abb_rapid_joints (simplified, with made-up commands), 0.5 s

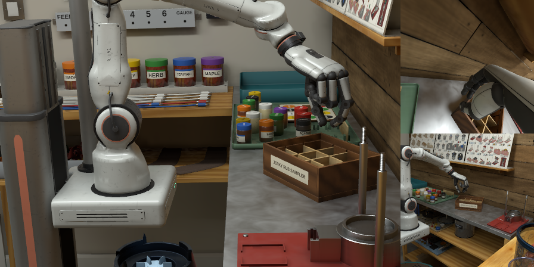R joints -6 -6 116 -57 50 54, 603 -42 113, 9 -9 -99, 81 -58 12, 17, tips 21 47 176, 34 86 178, 9 86 178, -14 58 92, -31 56 82. Torso joints 368. Base. Camera 410 -1591 509, -8 96 -26, 100 7 -4
MoveAbsJ [-5.6,-5.7,116.3,-56.6,50.1,53.5], v10, fine, tool0;
g_MoveTo 16.8;
Set_thumb [21.4,47.5,176.4];
Set_index [33.7,85.6,177.6];
Set_middle [9.4,85.6,177.5];
Set_ring [-13.9,58.0,92.4];
Set_little [-30.8,56.2,82.3];
Set_torso [368.3];
Set_base [0.0,0.0,0.0];

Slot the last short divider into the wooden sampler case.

MoveAbsJ [-14.2,-2.2,113.1,-50.2,41.5,46.7], v300, fine, tool0;
g_MoveTo 17.3;
Set_thumb [21.4,47.3,176.4];
Set_index [33.7,85.5,177.6];
Set_middle [9.4,85.0,177.6];
Set_ring [-14.0,57.1,92.9];
Set_little [-30.4,55.1,85.1];
Set_base [-0.1,0.0,0.0];
